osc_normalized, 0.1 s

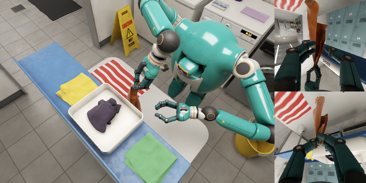R 542 -42 1229, 35 -24 -91, 44 89 -7, 0, tips 0 -5 145, 12 0 144, -12 4 148. L 488 58 1060, 60 -78 -15, 79 61 -1, 22, tips 0 20 145, 12 -19 147, -12 -19 146. Base. Camera 846 239 1809, -41 -37 -83, -70 72 2

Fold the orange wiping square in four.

[0.000, 0.000, 0.000, 0.000, 0.000, 0.000, 1.00, 0.000, 0.000, 0.000, 0.000, 0.000, 0.000, 0.000, 0.000, 0.000, 0.059, -0.035, 0.010, -0.011, -0.007, -0.048, 0.65, 0.000, 0.000, 0.000, 0.000, 0.000, 0.000, 0.000, 0.000, 0.000, 0.000, 0.000, 0.000]
